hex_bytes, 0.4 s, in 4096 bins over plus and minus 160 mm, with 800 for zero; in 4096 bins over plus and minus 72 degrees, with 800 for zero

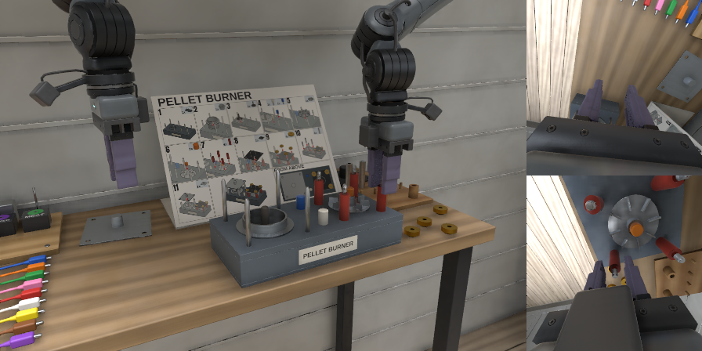R 217 259 721, 1 100 0, -34 0 94, 32. L -218 185 586, 0 100 0, -51 0 86, 36. Base. Camera 373, -1 31 95, 100 3 0

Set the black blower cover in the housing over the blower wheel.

729A266127FD8048126898008008008008008009DC800800800
